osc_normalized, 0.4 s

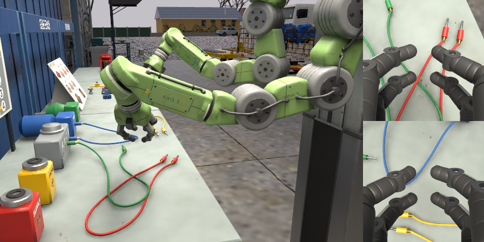R 495 -480 199, 62 16 -77, 25 -97 0, 16, tips 18 -16 147, 18 16 146, -18 16 147, -18 -16 147. L 536 -38 142, -17 -65 -74, -96 29 -3, 16, tips 18 16 146, 18 -16 147, -18 -16 147, -18 17 147. Base. Camera 601 823 427, -21 -94 -28, -98 22 -1

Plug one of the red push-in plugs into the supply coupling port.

[0.000, 0.000, 0.000, 0.000, 0.000, 0.000, 0.76, 0.000, 0.000, 0.000, 0.000, 0.000, 0.000, 0.000, 0.000, 0.000, 0.000, 0.000, 0.000, -0.110, -0.009, 0.003, 0.044, 0.018, -0.411, 0.74, 0.000, 0.000, 0.000, 0.000, 0.000, 0.000, 0.000, 0.000, 0.000, 0.000, 0.000, 0.000, 0.000, 0.000, 0.000]
